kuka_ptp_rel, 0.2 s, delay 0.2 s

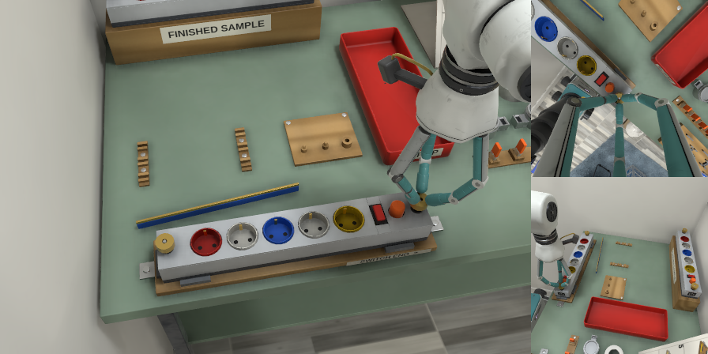R joints 135 49 -116 138 108 -75 163, 440 -151 89, 0 0 -100, 14 -99 0, 9, tips 0 -11 200, 9 5 200, -10 6 200. Torso joints 242. Camera 125 138 645, 58 -14 -80, -27 -96 -2

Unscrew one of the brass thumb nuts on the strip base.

PTP_REL {A1 -0.84, A2 0.02, A3 -0.21, A4 0.27, A5 -0.99, A6 0.38, A7 -1.50}
GRIP(9.3)
